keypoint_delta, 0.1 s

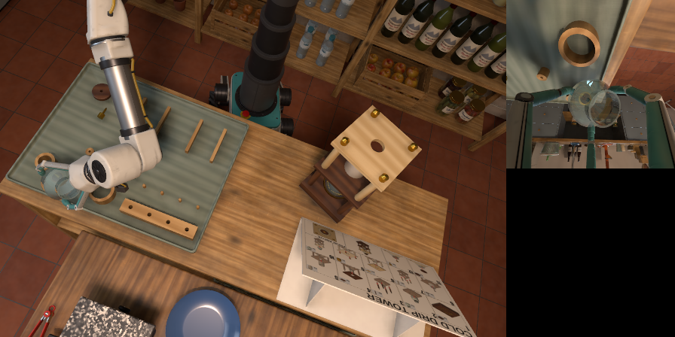R -352 943 337, -61 78 15, -58 -30 -76, 85, tips 0 -47 199, 42 26 200, -43 26 199. Base. Camera 1037, 13 91 39, 99 -15 0

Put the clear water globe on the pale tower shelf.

R505496501492496488509506511t500517498i488492499m515487498 B500500500
